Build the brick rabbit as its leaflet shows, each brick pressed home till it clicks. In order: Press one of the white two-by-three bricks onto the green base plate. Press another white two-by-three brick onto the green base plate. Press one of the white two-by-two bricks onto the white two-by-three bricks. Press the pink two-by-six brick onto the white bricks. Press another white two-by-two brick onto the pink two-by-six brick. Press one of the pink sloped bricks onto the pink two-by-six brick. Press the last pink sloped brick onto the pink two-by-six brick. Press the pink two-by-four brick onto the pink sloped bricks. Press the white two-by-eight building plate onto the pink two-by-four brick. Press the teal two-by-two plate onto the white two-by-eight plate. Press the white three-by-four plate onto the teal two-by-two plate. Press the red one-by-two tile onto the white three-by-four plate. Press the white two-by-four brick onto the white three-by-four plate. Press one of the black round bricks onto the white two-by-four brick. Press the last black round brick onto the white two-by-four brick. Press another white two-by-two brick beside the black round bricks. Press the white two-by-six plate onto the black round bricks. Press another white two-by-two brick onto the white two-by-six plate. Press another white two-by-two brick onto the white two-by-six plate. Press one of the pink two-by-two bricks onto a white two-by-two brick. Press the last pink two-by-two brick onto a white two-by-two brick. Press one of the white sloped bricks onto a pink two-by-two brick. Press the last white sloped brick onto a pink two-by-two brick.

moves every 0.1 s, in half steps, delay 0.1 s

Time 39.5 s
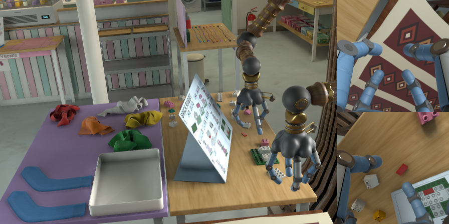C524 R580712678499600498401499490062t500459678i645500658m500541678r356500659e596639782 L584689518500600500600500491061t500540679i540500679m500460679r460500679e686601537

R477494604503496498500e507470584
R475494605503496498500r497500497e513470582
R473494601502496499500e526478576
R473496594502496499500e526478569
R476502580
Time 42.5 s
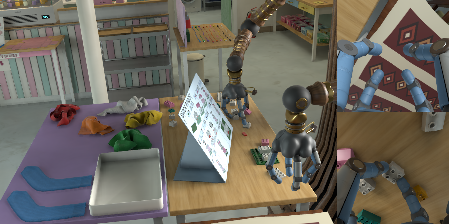C524 R569722720500600500401500483029t500476679i646500658m500525679r358500661e607630815 L584688518500600500600500491061t500540679i540500679m500460679r460500679e686601537

R503494501t500512494i492500506m500483491r506500504
R506478494500502500500t500511494i492500506r507500505
R509464477500504500500t500511494i492500506m500484492r504500503
R518460447500506500500i492500505r501500501e479510464
R522464421500506500500i492500505r499500499
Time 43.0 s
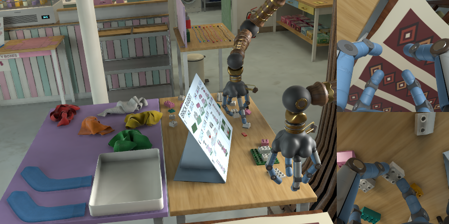C524 R570718718500600500401500485026t500478678i636500665m500523678r371500671e606630814 L584688518500600500600500491061t500540679i540500679m500460679r460500679e686601537

R523476404500506500500i492500505r499500499
R520488396500508500500i492500505
R514494393499508503500i492500505r498500499e479532402
R509496394499506503500i491500504e475522399
R505498394498504501500i492500504e477516398
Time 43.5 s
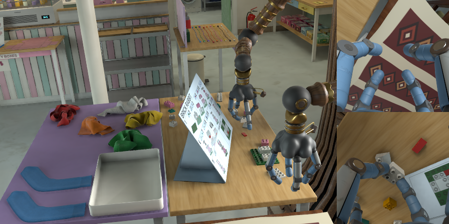C524 R575712688500600501400500492026t500478678i623500674m500523678r374500673e600638792 L584689518500600500600500491061t500540679i540500679m500460679r460500679e686601537

R500500395498504501500e479512399
R497500397498504501500e491514398
R495500401497504502500e492506403
R493500405497504502500e480490408
R490500404497504502500e464472409
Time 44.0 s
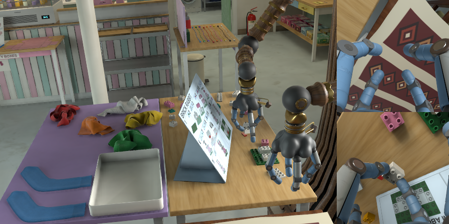C524 R574713659501600501400501497026t500478678i616500677m500523678r372500672e595642764 L584688518500600500600500491061t500540679i540500679m500460679r460500679e686601537

R491500398497504502500e463464403
R493498395497504502500e473464396
R500498395497504502500e486466394
R508498399497504502500e495468398
R515506416e505476416
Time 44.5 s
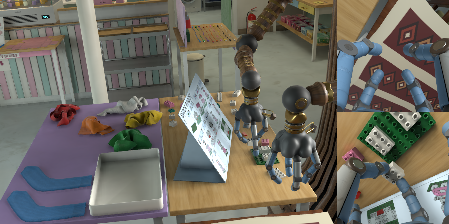C524 R573713630501600502400501501026t500478678i616500677m500523678r372500672e588633735 L584689518500600500600500491061t500540679i540500679m500460679r460500679e686601537

R517514439497502502500e511484436
R510518465
R503518486
R500510500
hold
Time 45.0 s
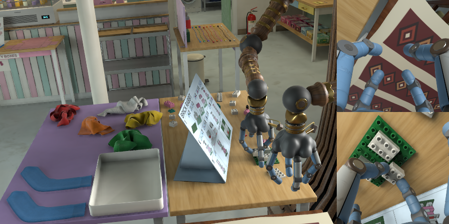C524 R576718618500600501400500502026t500478678i616500677m500523678r372500672e590629720 L584688518500600500600500491061t500540679i540500679m500460679r460500679e686601537

R499498503
hold
Rt500513493m501481490
R501498504t500520488i502500499m501471483r498500498
R503500508497498499500t500522486i501500500m501469480
R505504508m501469480r498500499
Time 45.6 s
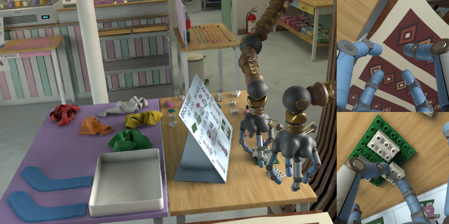C524 R576718619500600500400500502025t500478678i617500677m500523678r373500673e590630721 L584689518500600500600500491061t500540679i540500679m500460679r460500679e686601537

R505506508499498498500i499500500
R506506506500498500500t500521487
R505504504
R506502501
R506502501
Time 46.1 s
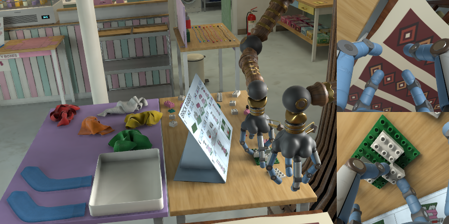C524 R577720619500600499400500501025t500479677i616500677m500523678r372500672e591631722 L584689518500600500600500491061t500540679i540500679m500460679r460500679e686601537

hold
R503500505
hold
R499502503
R499506503
R501510502
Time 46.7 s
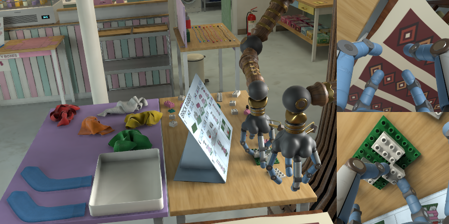C524 R578720619500600499400500500025t500479677i616500677m501523678r372500672e591631722 L584688518500600500600500491061t500540679i540500679m500460679r460500679e686601537

R501512502
R501516502
R501518502
R502520503m500469481r499500499
hold
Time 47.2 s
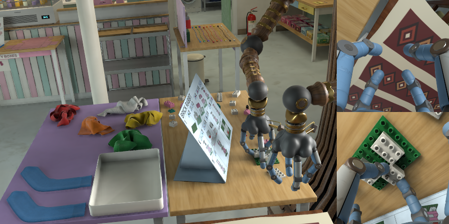C524 R578721619500600499400500500024t500478677i616500677m500522677r372500672e591631722 L585688519500600500600500491061t500540679i540500679m500460679r460500679e686601537

hold
R502512503
R502506503
R502504503
hold
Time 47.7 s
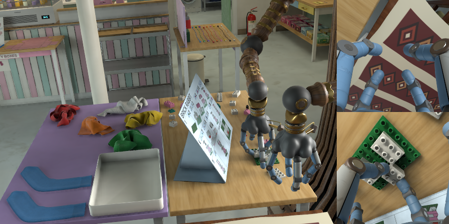C524 R578720619500600499400500500025t500478677i616500677m500522677r376500674e591631722 L584689518500600500600500491061t500540679i540500679m500460679r460500679e686601537

hold
R501500502
R501496502498502501500
hold
R502498503500502500500
